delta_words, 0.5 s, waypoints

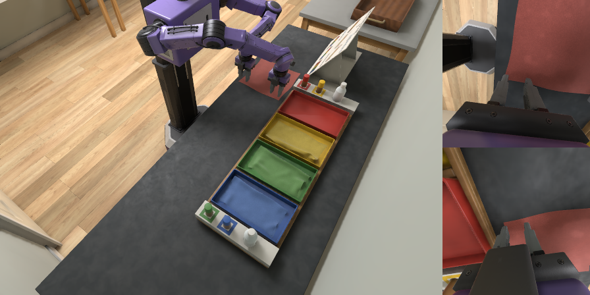R 256 963 991, -1 100 0, -81 -1 59, 34. L 99 963 1107, 0 100 0, 81 0 -59, 33. Base. Camera 1800, -2 83 56, 100 3 0

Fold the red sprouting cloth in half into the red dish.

R down 24 tipaway 0 L down 24 tipaway 0
